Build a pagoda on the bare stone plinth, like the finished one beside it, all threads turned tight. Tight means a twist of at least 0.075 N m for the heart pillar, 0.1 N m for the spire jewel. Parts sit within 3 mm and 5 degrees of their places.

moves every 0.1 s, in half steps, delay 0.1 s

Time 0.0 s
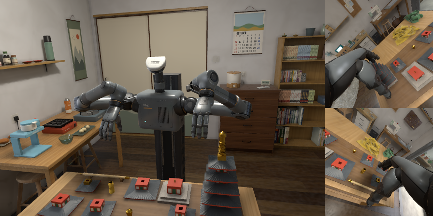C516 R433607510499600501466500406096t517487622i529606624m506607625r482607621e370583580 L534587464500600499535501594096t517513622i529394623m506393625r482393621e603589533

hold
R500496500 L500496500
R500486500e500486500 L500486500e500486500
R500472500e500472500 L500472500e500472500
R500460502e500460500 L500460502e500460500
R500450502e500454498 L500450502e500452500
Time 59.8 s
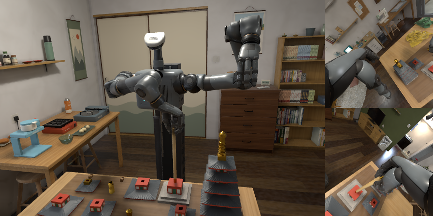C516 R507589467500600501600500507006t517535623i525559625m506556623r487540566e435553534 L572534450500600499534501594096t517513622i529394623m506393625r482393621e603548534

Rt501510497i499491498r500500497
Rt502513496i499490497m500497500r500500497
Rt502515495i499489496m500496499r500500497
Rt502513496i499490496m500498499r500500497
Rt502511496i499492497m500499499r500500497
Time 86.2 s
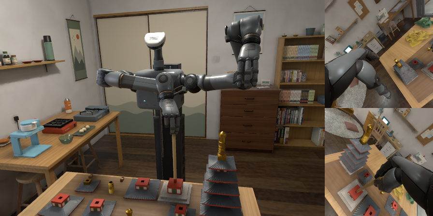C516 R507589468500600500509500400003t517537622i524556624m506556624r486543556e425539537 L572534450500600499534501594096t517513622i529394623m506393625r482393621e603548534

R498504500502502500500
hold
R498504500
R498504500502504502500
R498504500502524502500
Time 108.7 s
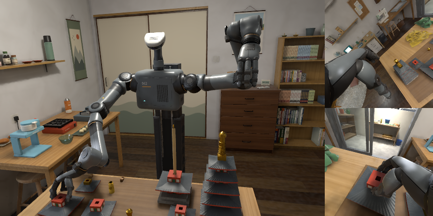C516 R380659454487589456404499527046t517515623i526577624m506578624r487540564e402589553 L572534450500600499534501594096t517513622i529394623m506393625r482393621e603547534

R504436500500498500500m500480494r500500497e466470507
R522414503500490500500t504536490i499481496m500481494r500500497e454462512
R542406507500482500500t503532492i499483497m500483495e449460518
R562402508500474500500t503528494i499485497m500485496r500501497e453462520
R574404509500468500500t503525495i499487498m500487497e461464519
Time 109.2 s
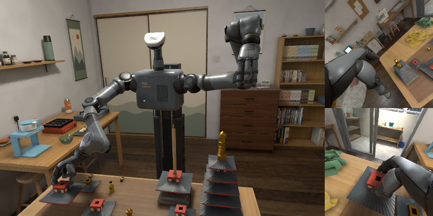C516 R387640455491589454402499518046t516515624i526577625m506577625r487541559e393581556 L572534450500600499534501594096t517513622i529394623m506393625r482393621e603547534

R580406509500464500500t502522496i499488498m500488497e467462515
R582406509502464500500t502521496i499489498m500489497r500501499e474462513
R582406511502464498500e482464505
R582404509500464498500t503525495i499487498m500487497r500501499e486462502
R582406509500464500500t503530493i499484497m500484496e490462500
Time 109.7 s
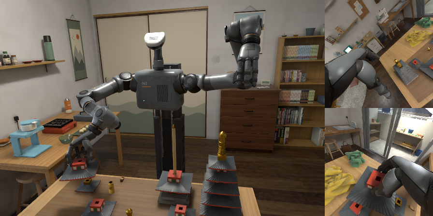C516 R409614457507589455401500485047t516515623i526577625m506577625r486542557e385572560 L572534450500600499534501594096t517513622i529394623m506393625r482393621e603547534

R582406509500464500500t504533492i499483497m500483495e496462494
R580406509500466500500e498462494
R580408511502464500500e504464488
R580406509502464500500t503532492m500484495e506462488
R582406509500464498500t503530493i499485497m500485496e511458484
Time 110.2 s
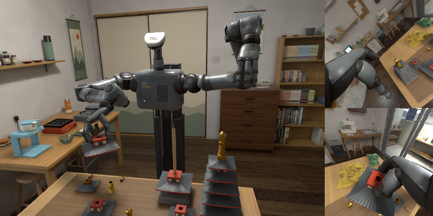C516 R431589459521589460411500454046t516515624i526577625m506577625r486543556e384561558 L572534450500600499534501594096t517513622i529394623m506393625r482393621e603547534

R586408509500464498500t503529493
R588414509500464500500t503528494
R594424511500464500500i499486497m500486496
R602438512500462500500t503527494
R610454512500462500500e539478469
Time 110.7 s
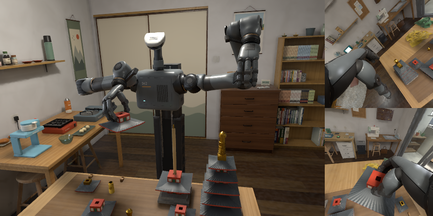C516 R456567461534589469432500427046t516515624i526577625m506577625r486543556e390552552 L572534450500600499534501594096t517513622i529394623m506393625r482393621e603547534

R616468512500462498500e543480469
R620482514500464498500e549490468
R620494514500464500500e553496468
R622498514500464500500e557492470
R616502512500466500500
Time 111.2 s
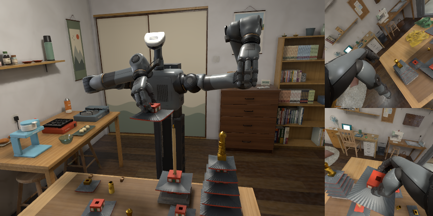C516 R488561465542589483461501408046t516515624i526577624m506577625r486543556e403547543 L572534450500600499534501594096t517513622i529394623m506393625r482393621e604547534

R594512509500472498500
R562524506498482498500
R530534505498492498500
R506538502
R498526500500500500500
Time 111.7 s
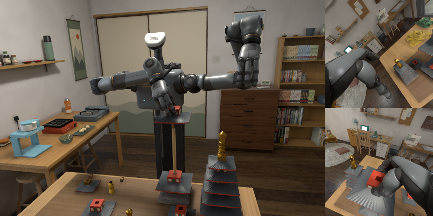C516 R507566467545589491479501402046t516515624i526577624m506577625r486543556e414549538 L572534450500600499534501594096t517513622i529394623m506393625r482393621e603547534

hold
hold
hold
hold
hold
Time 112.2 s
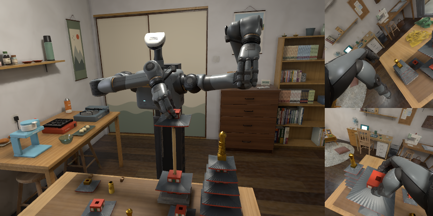C516 R507569467545589491479501402046t516515624i526577624m506577625r486543556e413551538 L572534450500600499534501594096t517513622i529394623m506393625r482393621e603547534

hold
hold
hold
R498516502498500502500
R498536504
R498550502498500502500e494522502
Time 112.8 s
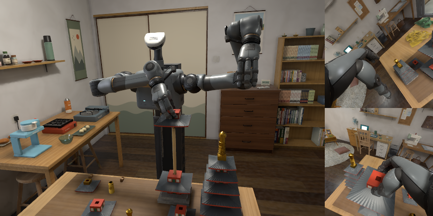C516 R507570467545589490479500402046t516515624i526577624m506577625r486543556e413552538 L572534450500600499534501594096t517513622i529394623m506393625r482393621e603547534

R500560500e492520504
R500582500
R500602502
R500614500
R500618500e500558510
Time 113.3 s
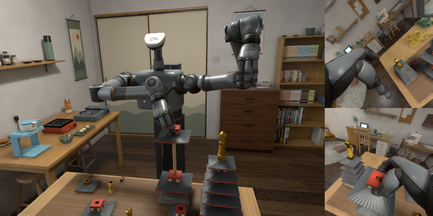C516 R506590467544589489479499402046t516514624i526577624m506577625r486543556e411561539 L572534450500600499534501594096t517513622i529394623m506393625r482393621e603547534

R500620500e504556512
R500620500e506558514
R500610500e508556514
R500596500e510548512
R500566500t504528494i499486498e508532508
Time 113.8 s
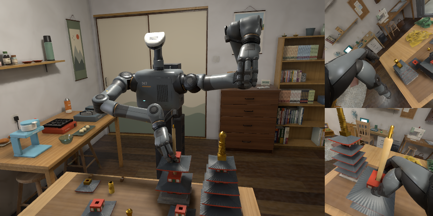C516 R507622467544589490479499402046t516514624i526577624m506577625r486543556e413576543 L572534450500600499534501594096t517513622i529394623m506393625r482393621e604547534

R500538500
R500516500
hold
hold
R500500500
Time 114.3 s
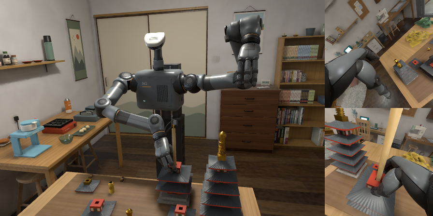C516 R506632467544589489479499402046t517514624i526577625m506577625r486543556e414581544 L572534450500600499534501594096t517513622i529394623m506393625r482393621e603547534

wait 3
Rt502527495i499487498
R500500500
hold
hold
R500500500t501514498i500493499m500493498
R500500502t501500500i500501500m500499500
Rt500499500m500501500
R498496502t500499500i500502500m500502500
R480478505t500499500i500502500m500502500
R458458511t500498500i500503500m500503500
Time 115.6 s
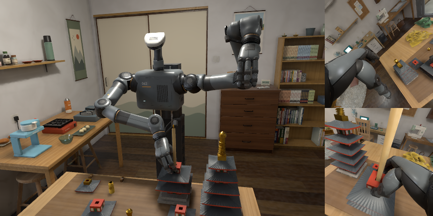C516 R506632467544589490479499402051t517512624i526579625m506579625r486543556e414582544 L572534450500600499534501594096t517513622i529394623m506393625r482393621e603547534

R425454513t500493500i501507500m500507500r500499504e431470522
R398464510t500495500r500499505e415468535
R386478490502496498500t500498500r500500506e421470539
R385492466502494498500i500501500r500499505e435470538
R386498452502494500500r500499505e451470530
